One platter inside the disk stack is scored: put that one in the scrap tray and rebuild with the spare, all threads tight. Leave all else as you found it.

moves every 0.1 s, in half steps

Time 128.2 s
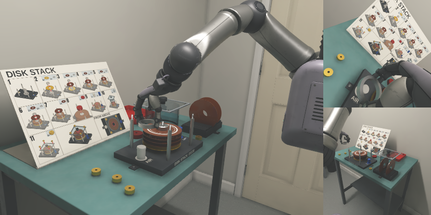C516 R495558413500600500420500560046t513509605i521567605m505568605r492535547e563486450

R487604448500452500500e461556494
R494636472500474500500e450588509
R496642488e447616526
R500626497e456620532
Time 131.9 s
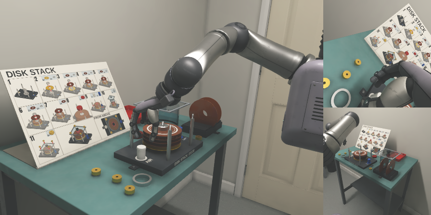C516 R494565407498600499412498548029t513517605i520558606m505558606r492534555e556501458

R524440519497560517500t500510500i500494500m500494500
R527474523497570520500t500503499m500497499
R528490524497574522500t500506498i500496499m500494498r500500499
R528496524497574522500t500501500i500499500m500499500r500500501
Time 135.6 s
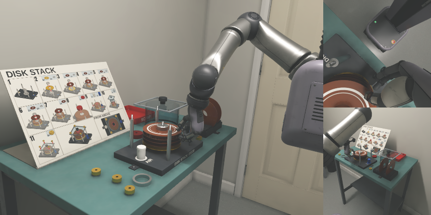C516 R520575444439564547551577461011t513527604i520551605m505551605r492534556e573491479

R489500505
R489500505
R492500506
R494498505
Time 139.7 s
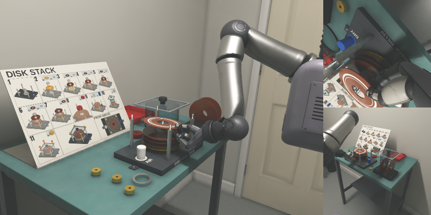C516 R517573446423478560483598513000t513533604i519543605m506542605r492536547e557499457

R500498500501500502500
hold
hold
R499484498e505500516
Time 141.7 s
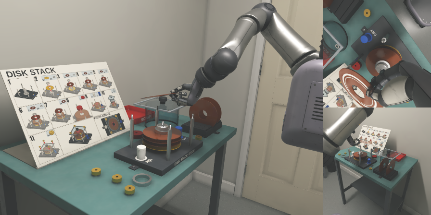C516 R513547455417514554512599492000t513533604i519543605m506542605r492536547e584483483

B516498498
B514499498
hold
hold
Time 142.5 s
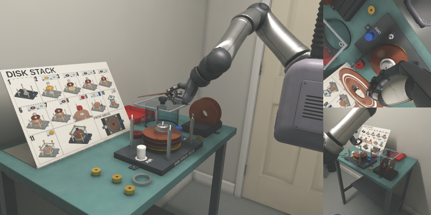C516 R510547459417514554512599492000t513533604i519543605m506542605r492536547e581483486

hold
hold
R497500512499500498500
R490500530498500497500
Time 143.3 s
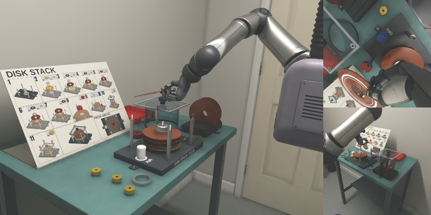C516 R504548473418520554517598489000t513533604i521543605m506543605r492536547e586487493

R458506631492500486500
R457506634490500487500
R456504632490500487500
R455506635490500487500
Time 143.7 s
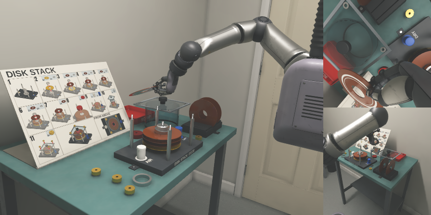C516 R497550497420530552525595483000t513533604i521543605m506543605r492536547e590493500

R456504632492500486500
R456506632492500486500
R456514629492500486500
R459526623493500488500
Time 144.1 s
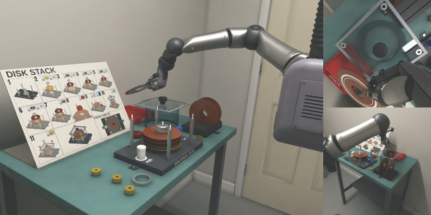C516 R488552521424540550534591478000t513533604i521543605m506543605r492536547e585501502

R469552595496498491500
R480572564498498494500
R491572532
R496554511
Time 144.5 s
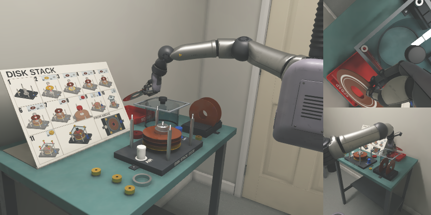C516 R484562534425546548538589475000t513533604i521543605m506543605r492536547e577511501

R499530498
hold
hold
R500502497t502519491i498495498
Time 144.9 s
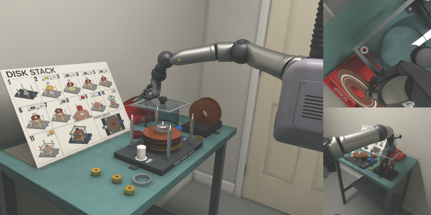C516 R484567535425545549538589476000t513533604i521543605m506542605r492536547e576513501

hold
R499502498
R494510499502500499500
R488522504503500498500
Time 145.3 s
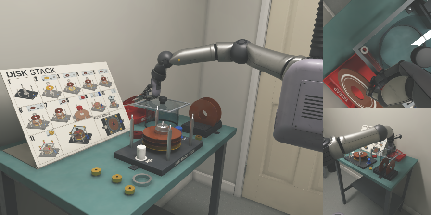C516 R484567535425545549538589475000t513534604i520544605m506542605r492536547e576513501

R477542509505498496500
R471564514506496495500i498493498m499496498
R472582513506496495500t501518493i498491496m499495496
R481594511
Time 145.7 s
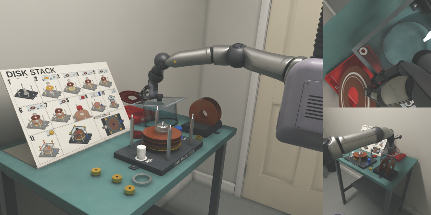C516 R480569536425545548540589478000t518530605i520544606m504531602r492536547e570518497

R487600510
R492510509499500498500m502512506
hold
hold
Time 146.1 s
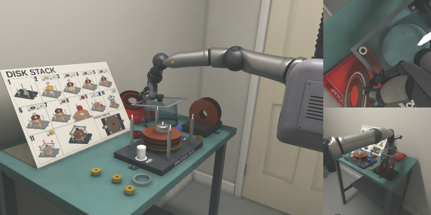C516 R480571537427550547544587476000t522530605i520542605m502523595r492536547e568520495

hold
hold
R500508500
R497508502
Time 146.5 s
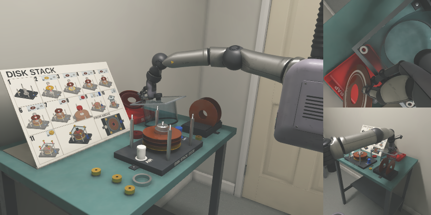C516 R479570537426547547542588477000t522532605i520543605m503526597r492536547e569519496

R497508502
R498506501t493518493m501508504
R498504501
R498504501t493517493m501506503
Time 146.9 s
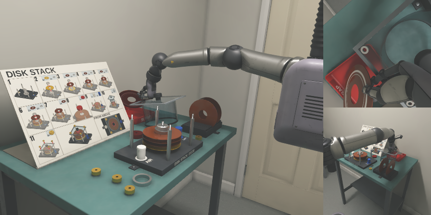C516 R479570538426547548541588478000t522532605i520543605m504528598r492536547e569519496

R497504500
R499502498i497492497m500503501
R499500498m500501500
Rt494516493m500500499
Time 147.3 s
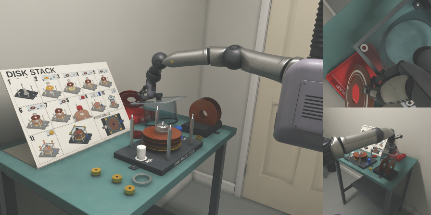C516 R479569538426547548541588478000t521533604i519544605m503530598r492536547e569518496

hold
hold
hold
hold
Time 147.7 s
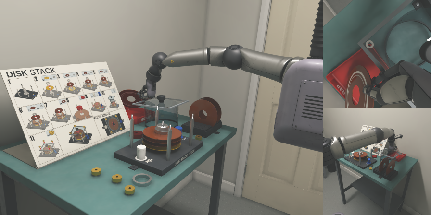C516 R479569538426547548541588478000t521533604i519543605m504530598r492536547e569518496

R500492500t495515494m500499499
R499480498
R499466498
R500456497501500502500
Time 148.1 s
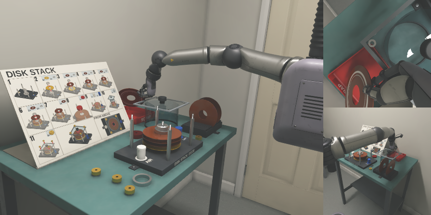C516 R478567538426547548541588478000t521533604i519543605m504530598r492536547e569517496

R502454496
R502460496i499493497m500498498
R500474497
hold
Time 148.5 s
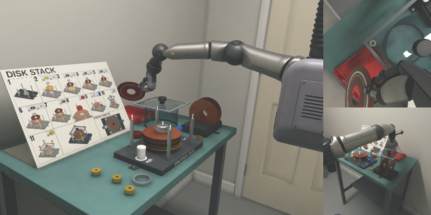C516 R478560538425546548541589478000t521533604i519543605m504530597r492536547e569514496

hold
hold
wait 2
R502496496
hold
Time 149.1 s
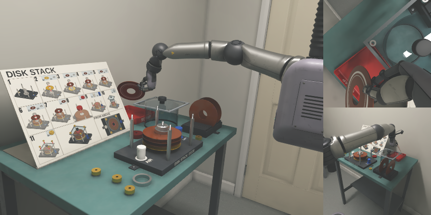C516 R478560538425546548541589478000t521533604i519543605m504530597r492536547e570514496

hold
R500498497t496514495m500498498
hold
hold
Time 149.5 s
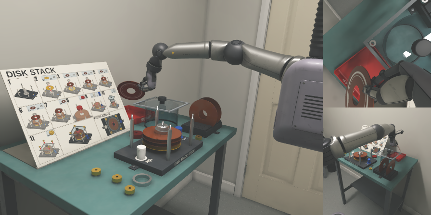C516 R479560538425546548541589478000t522533604i519543605m504530597r492536547e570514496

R503496498503494500500
R506496498508486501500
R510494500514474502500
R511494502518462504500
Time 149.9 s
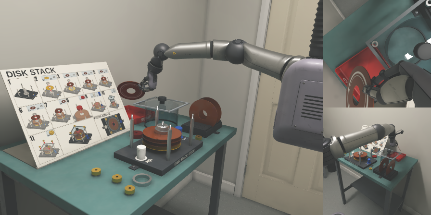C516 R479559538422544544542590485000t522533604i519543605m504530597r492536547e572513498

R515492504522456503500
R515492504524452505500
R515492504525450504500
R514492502525450504500
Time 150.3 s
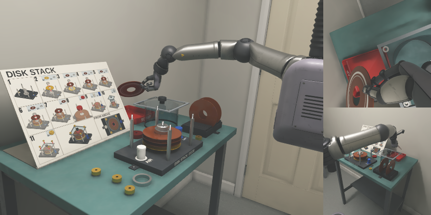C516 R481558539411537526541591509000t522533604i519543605m504530597r492536547e581512504

R514492505525450504500
R514490505524452505500
R514490505524452505500i499494498
R512490503524450505500
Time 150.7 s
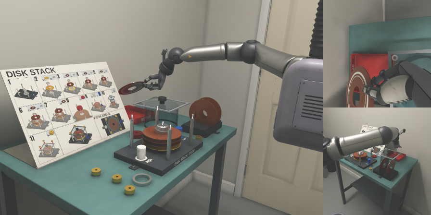C516 R483557539406533503532589534000t522533604i519543605m504530597r492536547e588513508

R512492503526450505500
R511492504526450505500
R512492506525452504500
R512490506525452504500
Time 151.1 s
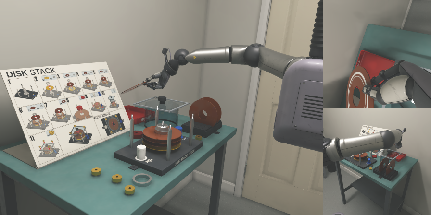C516 R485556540407532479516582554000t522533604i519544606m504530597r492536547e593517510

R511490504525450504500
R511488504525450504500
R510490503525450504500
R510490503525450504500
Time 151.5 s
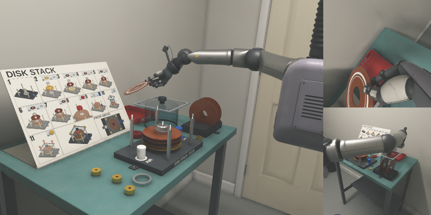C516 R487555540415534460498575567000t522533604i519544606m504530597r492536547e594521511

R510490503524452505500
R508490501524454505500
R506492501518462504500
R504492499515472504500
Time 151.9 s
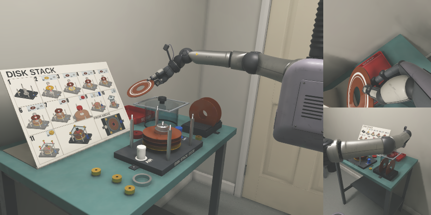C516 R489553541430539441474563573000t522533604i519544606m504530597r492536547e592524511

hold
hold
R502496499500498500500
R502498499
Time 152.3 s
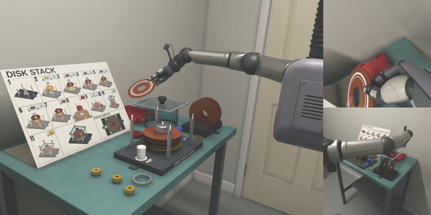C516 R490553541434541438468560573000t522533604i519544606m504530597r492536547e591524511

R500498497
B501500500
B510498500
Ri499495498m500499500 B524494500
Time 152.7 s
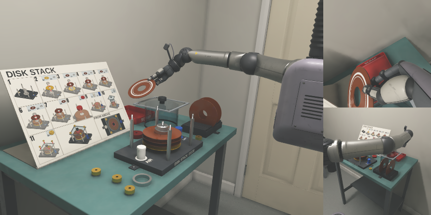C516 R489553541434541437468560573000t522533604i519544606m504530597r492536547e590524511

B537491500
B540490500
B533492500
B517496500
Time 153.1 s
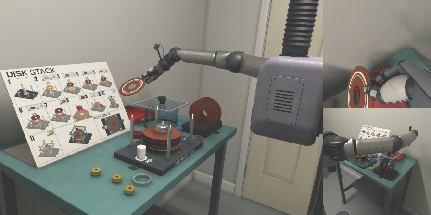C516 R477554554434541437468561573000t522533604i519544606m504530597r492536547e579524523

hold
hold
hold
hold
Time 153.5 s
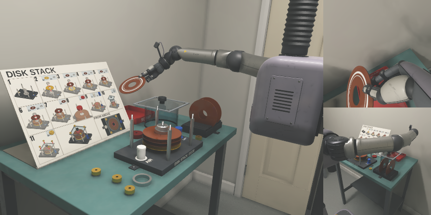C516 R478552553434541437468560573000t522533604i519544606m504530597r492536547e579524523

hold
hold
hold
R502508496
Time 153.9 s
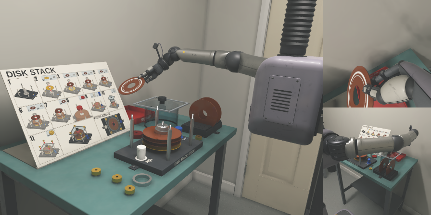C516 R477553553434541437468561573000t522533604i519544606m504530597r492536547e579524523

R503524498
R503548498498500501500
R503566498500500503500
R505578496498500504500
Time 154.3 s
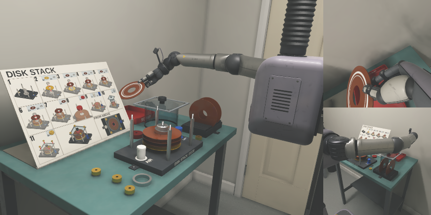C516 R478561554434540437468561573000t522533604i519544606m504530597r492536547e579528524

R505582496
R503576498
R503568498500500503500
R502556496
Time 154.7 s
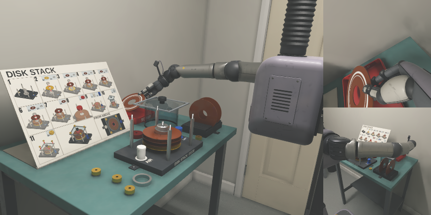C516 R478575553433539436467561572000t522533604i519544606m504530597r492536547e579535523

R502546499
R502536499
R500528497
R500516497
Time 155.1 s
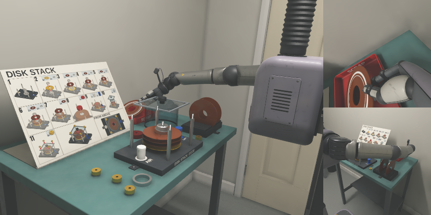C516 R478582554433538436466561572000t522533604i519544606m504530597r492536547e578539522

hold
hold
hold
R500498497t496510497i500495498m500499499
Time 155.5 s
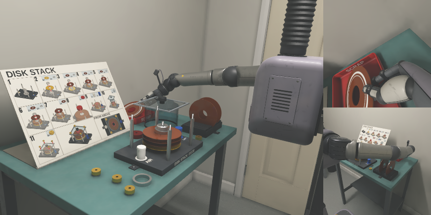C516 R478584554433538436466561572000t522533604i519544606m504530597r492536547e577540522

Rt499503499i500498499
Rt500499500i500501500m500501500
Rt500498499i500503500m500502500
Rt499497500i500504500m500504501
